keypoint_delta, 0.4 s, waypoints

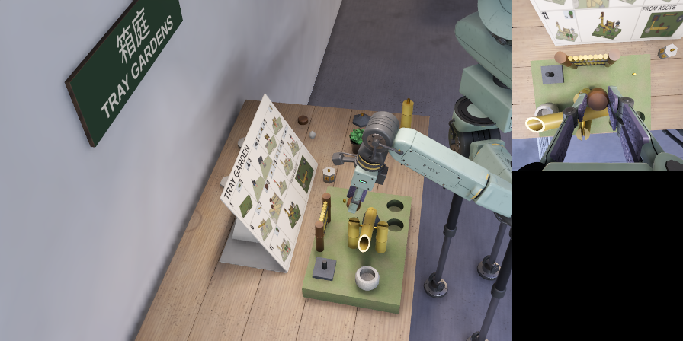R 147 1065 966, -20 98 8, 33 -1 95, 34. Base. Camera 2091, -7 69 72, 100 10 0

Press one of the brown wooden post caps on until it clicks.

R504512467507499527483500465 B500500500
